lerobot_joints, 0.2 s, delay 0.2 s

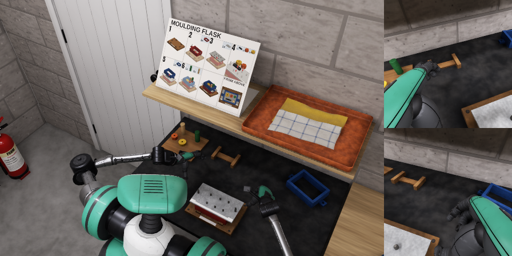R joints 62 79 -45 128 -107 49 -120, 513 -180 884, 3 51 -86, 100 0 3, 32, tips 15 14 124, 15 79 126, 6 44 74, -10 40 66, -21 39 60. L joints 76 65 -60 130 58 -58 76, 513 97 883, 3 -50 -87, -100 0 -4, 96, tips 15 36 107, 21 -129 107, 4 -126 110, -13 -127 107, -32 -121 88. Torso joints 142. Base. Camera -335 -493 2186, 58 41 -70, 54 -84 -4
{"right_j1.pos": 61.7, "right_j2.pos": 79.4, "right_j3.pos": -45.5, "right_j4.pos": 128.2, "right_j5.pos": -107.3, "right_j6.pos": 48.9, "right_j7.pos": -120.1, "right_grip.pos": 34, "right_thumb_x.pos": 15.1, "right_thumb_y.pos": 14.3, "right_thumb_z.pos": 124.4, "right_index_x.pos": 14.9, "right_index_y.pos": 79.0, "right_index_z.pos": 125.6, "right_middle_x.pos": 6.3, "right_middle_y.pos": 43.9, "right_middle_z.pos": 73.9, "right_ring_x.pos": -10.1, "right_ring_y.pos": 40.0, "right_ring_z.pos": 66.2, "right_little_x.pos": -21.1, "right_little_y.pos": 38.9, "right_little_z.pos": 59.6, "left_j1.pos": 75.8, "left_j2.pos": 65.3, "left_j3.pos": -59.9, "left_j4.pos": 129.9, "left_j5.pos": 58.1, "left_j6.pos": -57.9, "left_j7.pos": 75.6, "left_grip.pos": 100, "left_thumb_x.pos": 14.6, "left_thumb_y.pos": 35.5, "left_thumb_z.pos": 107.1, "left_index_x.pos": 20.6, "left_index_y.pos": -129.2, "left_index_z.pos": 106.9, "left_middle_x.pos": 4.1, "left_middle_y.pos": -126.2, "left_middle_z.pos": 110.0, "left_ring_x.pos": -13.2, "left_ring_y.pos": -127.2, "left_ring_z.pos": 106.8, "left_little_x.pos": -32.0, "left_little_y.pos": -121.2, "left_little_z.pos": 88.1, "t1.pos": 142.0, "forward.pos": 0.0, "left.pos": 0.0, "turn_left.pos": 0.0}

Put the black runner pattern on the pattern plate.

{"right_j1.pos": 61.7, "right_j2.pos": 79.4, "right_j3.pos": -45.5, "right_j4.pos": 128.2, "right_j5.pos": -107.4, "right_j6.pos": 48.9, "right_j7.pos": -120.1, "right_grip.pos": 34, "right_thumb_x.pos": 14.8, "right_thumb_y.pos": 14.2, "right_thumb_z.pos": 124.5, "right_index_x.pos": 14.9, "right_index_y.pos": 78.9, "right_index_z.pos": 125.6, "right_middle_x.pos": 6.3, "right_middle_y.pos": 43.9, "right_middle_z.pos": 74.0, "right_ring_x.pos": -10.1, "right_ring_y.pos": 40.1, "right_ring_z.pos": 65.6, "right_little_x.pos": -20.8, "right_little_y.pos": 38.8, "right_little_z.pos": 59.7, "left_j1.pos": 77.8, "left_j2.pos": 63.7, "left_j3.pos": -60.6, "left_j4.pos": 127.6, "left_j5.pos": 58.1, "left_j6.pos": -62.2, "left_j7.pos": 71.8, "left_grip.pos": 100, "left_thumb_x.pos": 15.1, "left_thumb_y.pos": 21.6, "left_thumb_z.pos": 117.3, "left_index_x.pos": 21.1, "left_index_y.pos": -115.2, "left_index_z.pos": 117.6, "left_middle_x.pos": 4.0, "left_middle_y.pos": -115.1, "left_middle_z.pos": 120.1, "left_ring_x.pos": -12.6, "left_ring_y.pos": -114.3, "left_ring_z.pos": 117.3, "left_little_x.pos": -28.1, "left_little_y.pos": -105.6, "left_little_z.pos": 100.8, "t1.pos": 142.0, "forward.pos": 0.0, "left.pos": 0.0, "turn_left.pos": 0.0}
